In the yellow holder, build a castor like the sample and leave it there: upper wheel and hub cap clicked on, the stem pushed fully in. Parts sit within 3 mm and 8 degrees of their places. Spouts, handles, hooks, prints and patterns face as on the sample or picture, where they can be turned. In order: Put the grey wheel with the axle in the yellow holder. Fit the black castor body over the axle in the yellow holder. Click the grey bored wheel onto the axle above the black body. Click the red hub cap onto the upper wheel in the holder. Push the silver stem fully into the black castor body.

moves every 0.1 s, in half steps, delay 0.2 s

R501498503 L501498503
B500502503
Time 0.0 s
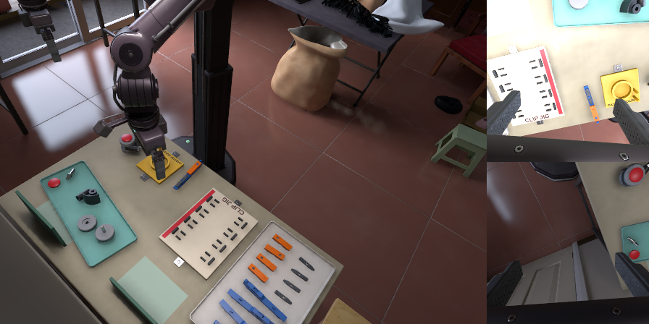C550 R376647467500600500553500415110e383530530 L462658376500600500447500585110e510543414

B499507510
L503498502 B498515520
B497523531
B496529540
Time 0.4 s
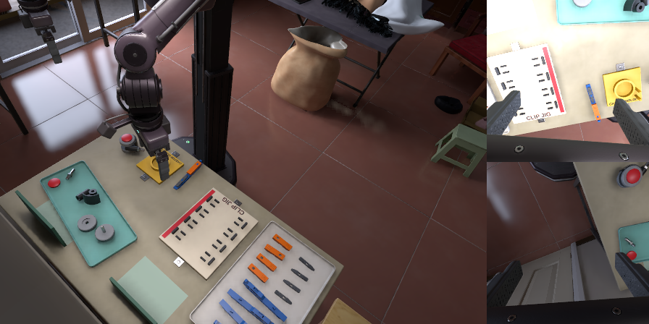C550 R378647464500600500555500416110e384530528 L465658375500600500445500583110e512543413

B495535548
B494540555
B493544561
B492547566
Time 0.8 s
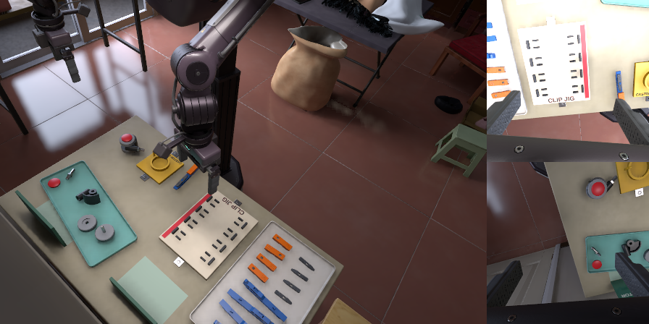C550 R397647441500600500565500424110e393530508 L496658365500600500434500575110e534543410

B491550569
R501498506 B491551570
B491551571
B491550570
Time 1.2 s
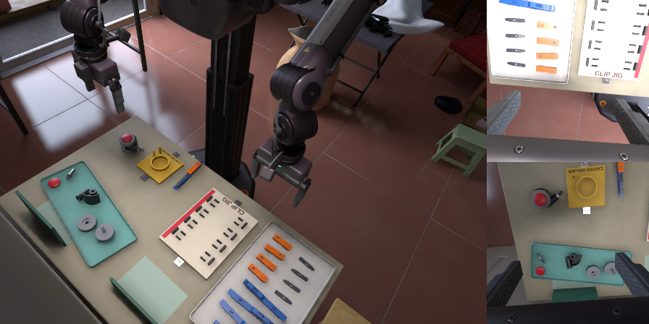C550 R432647413500600500580500440110e414530478 L545658359500600500420500560110e572543411

B492549568
B493546563
B493542558
B494537552
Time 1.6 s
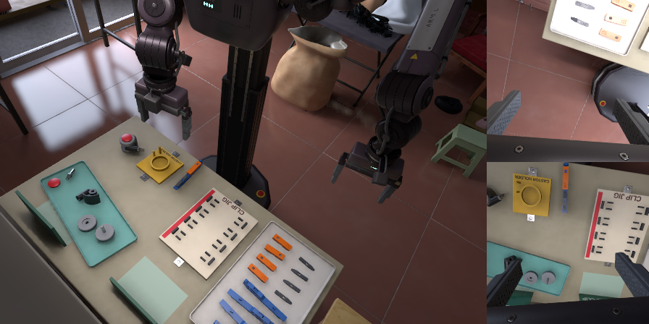C550 R474647392500600500591500458110e442529452 L596658363500600500409500542110e611543420

B495531544
B497525535
B498519526
B499512516
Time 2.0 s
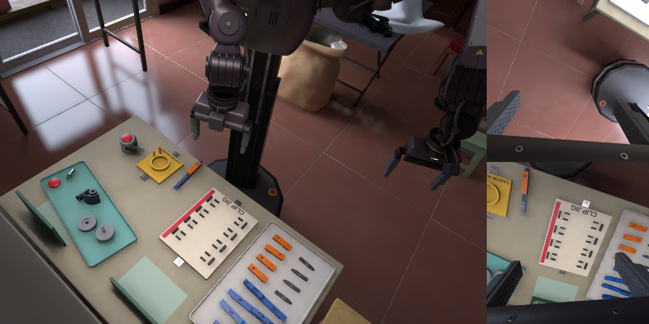C550 R506647383500600500596501472110e466529436 L630658373499600500404499527110e639543432

hold
hold
hold
hold
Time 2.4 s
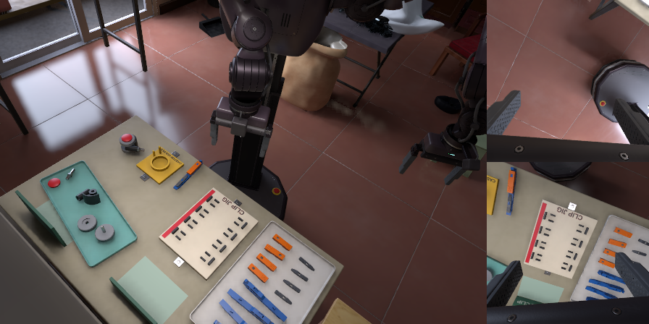C550 R514647381500600500597500476110e475530431 L639658376500600500403500523110e647543437

hold
hold
R501502503 L501504503
R496514502e502520497 L498514503e499518494
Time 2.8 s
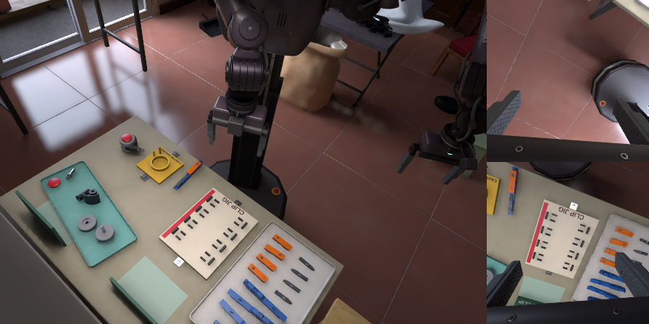C550 R513647381500600500597500476110e475530431 L638658376500600500403500523110e647543436

R493532503e501536498 L495528504e499536497
R495544504e503548495 L495540504e500548496
R499550502e505550492 L497548501e503552492
R501546503e504548493 L501546503e503548492
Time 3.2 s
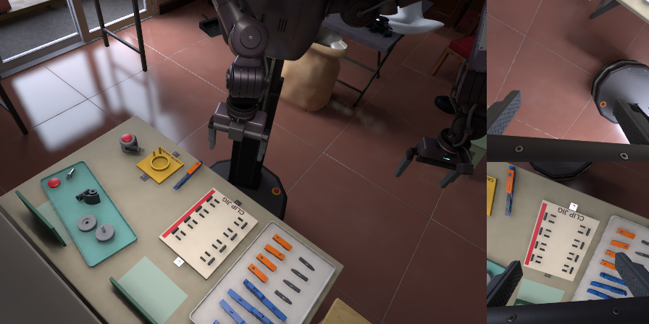C550 R513653381500600500597500476110e475534431 L638664376500600500403500523110e647547436

R501540503e502544497 L501540503e500544496
R498536503e503542499 L498536503e500542496
R496532502e503540499 L497532505e499540497
R496522502e501534503 L498520503e496532500
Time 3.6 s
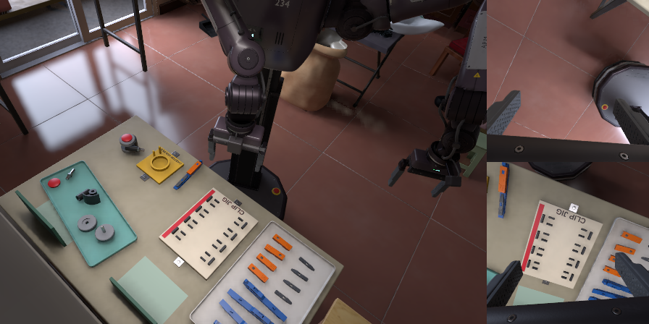C550 R514663381500600500597500476110e475544430 L639674376500600500403500523110e648557436

hold
hold
hold
hold
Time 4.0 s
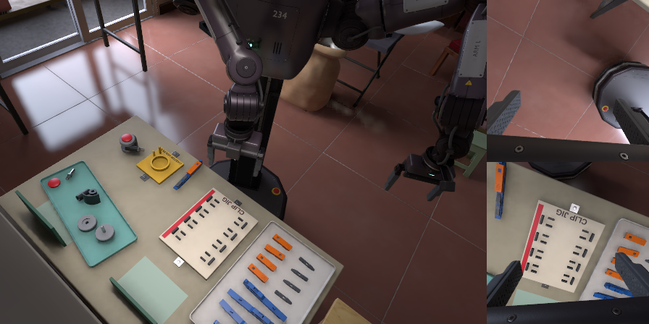C550 R513667381500600500597500476110e475550432 L638678376500600500403500523110e647563437

hold
R488490500500512500460
R469482497500526500460
R436486489500546500460
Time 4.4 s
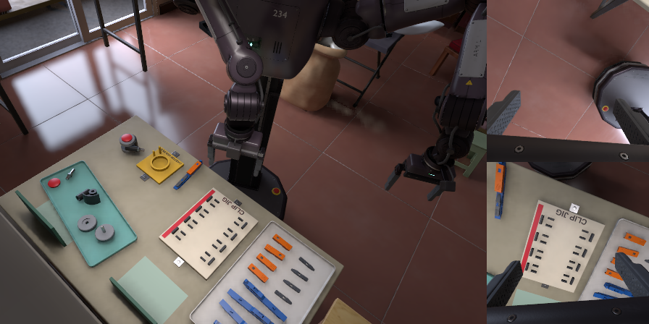C550 R513667381500600500597500475110e475550431 L638678376500600500403500523110e647563436

R404496480500564500500
R387500477498572499500e421524498
R384500474498574499460e402542495
R384500474500576500460e396558496
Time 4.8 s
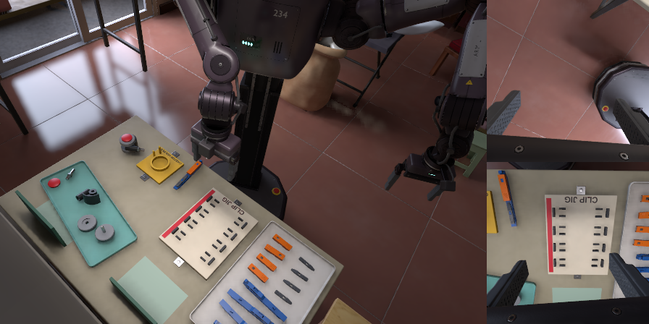C550 R497665377500600501579500439088e465550433 L638678376500600500403500523110e647563436

R383502476500578500460e404570499
R386510476499578502460e416578499
R387520477499578502460e431580497
R391536479502580501469e453570496
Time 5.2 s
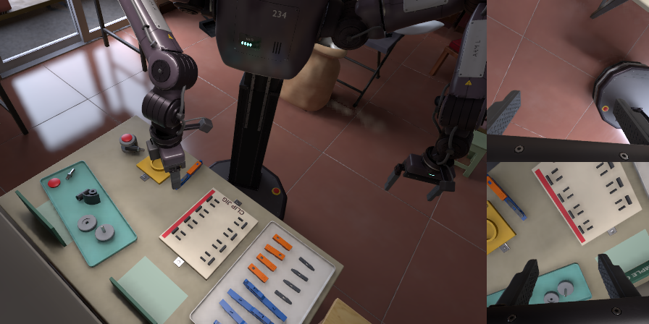C550 R471666370501600500531500405064e442561433 L638678376500600500403500523110e647563437

R397548480500576500500
R413552481499554502500e482554491
R430552484499530502500e489556488
R439558488499514502500
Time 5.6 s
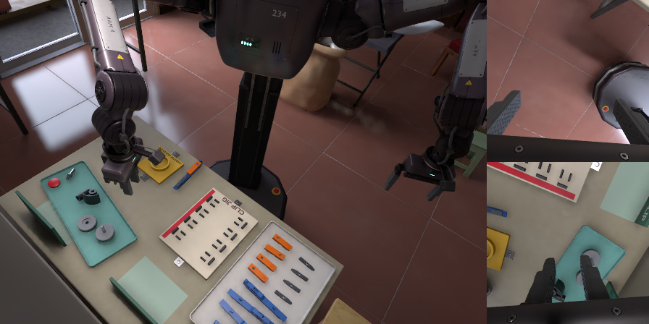C550 R448675365500600500474501404026e430576433 L638678376500600500403500523110e647563437

R443562490498506499500e500552486
R448564489498504499500e502554485
R451566491 L498498503
R458570492499502502500
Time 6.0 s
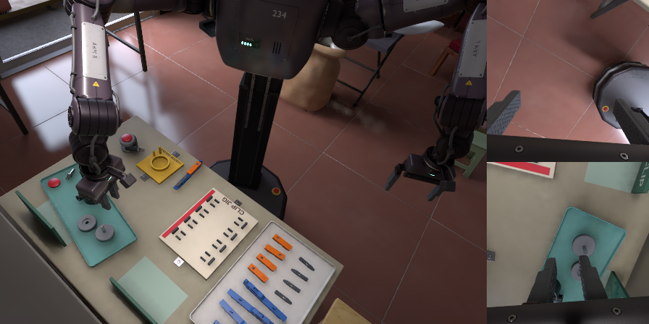C550 R434688362501600500463501407026e428588431 L638678376500600500403500523110e647563437

R462568493
R470556495
R479542499498502499500
R490522501
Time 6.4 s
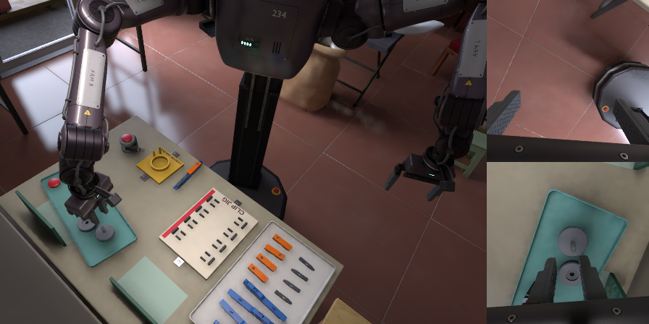C550 R425703359500600501461500408026e430599427 L638678376500600500403500523110e647563437

hold
hold
hold
hold
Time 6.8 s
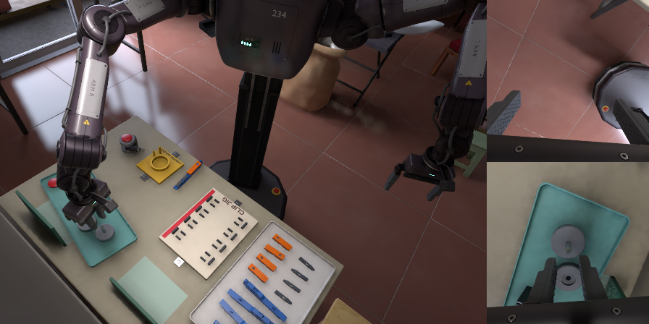C550 R423708359500600500461500408026e432603426 L638678376500600500403500523110e647563437

R497498505
R497498508
R499498506
hold
hold
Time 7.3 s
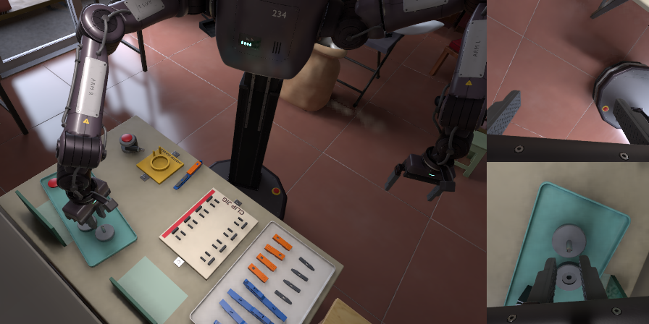C550 R423708359500600500461500408026e431603427 L638678376500600500403500523110e647563437

hold
R507504497
R514512492501500503500
R513526494
R504536500500500500500
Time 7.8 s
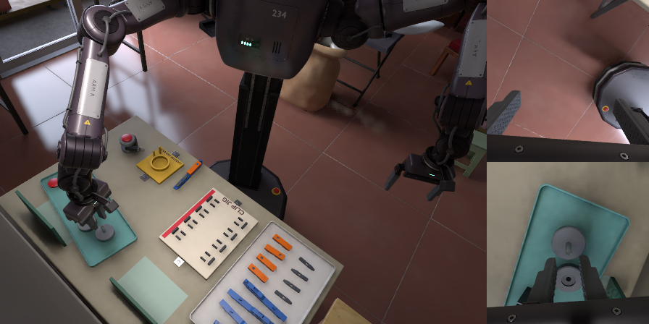C550 R424708358500600500460500408026e432603426 L638678376500600500403500523110e647563437

R498536503
R497528505
R500514504
hold
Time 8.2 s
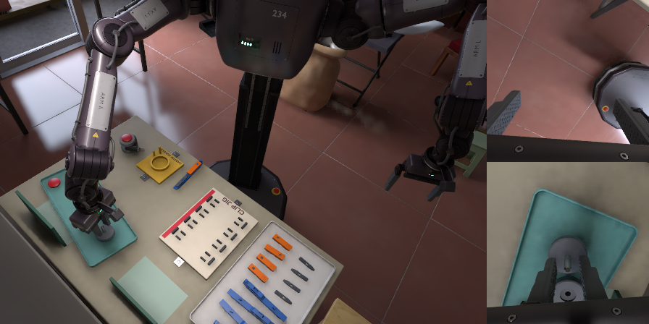C550 R425716357500600501461500408026e436609424 L638678376500600500403500523110e647563437

hold
R499498502500500500474
hold
hold
hold
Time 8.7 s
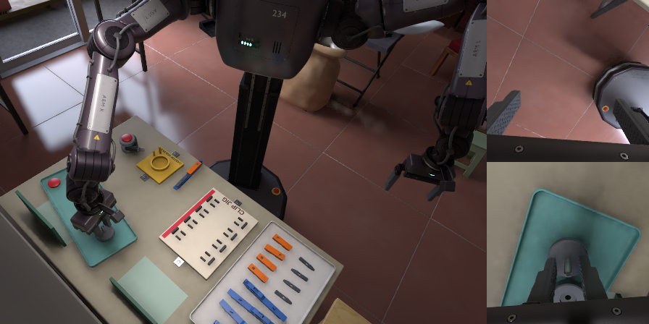C550 R425717357500600500461500408026e437610423 L638678376500600500403500523110e647563437

hold
R500498504
hold
hold
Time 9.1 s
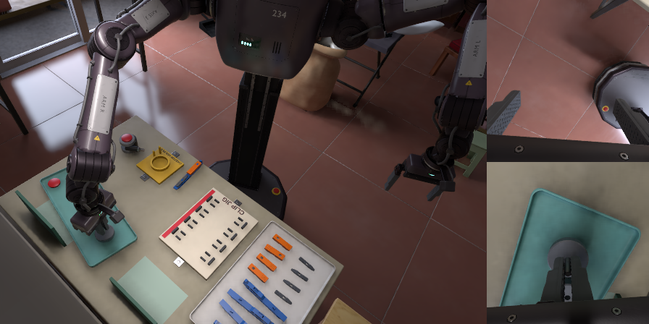C550 R425717357500600501461500408007e437610423 L638678376500600500403500523110e647563437

R500478504
R502456508500502500500
R507438526498508499500
R516434546500518500500
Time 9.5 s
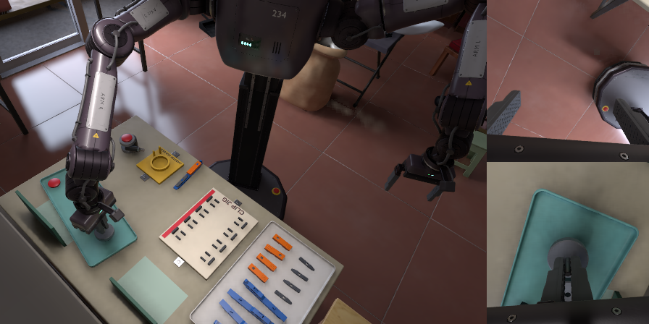C550 R425714357499600500460500408007e436609423 L638678376500600500403500523110e647563437

R526452571501540498500
R536478589501560498500
R540492598501566498500
R544498603501564498500
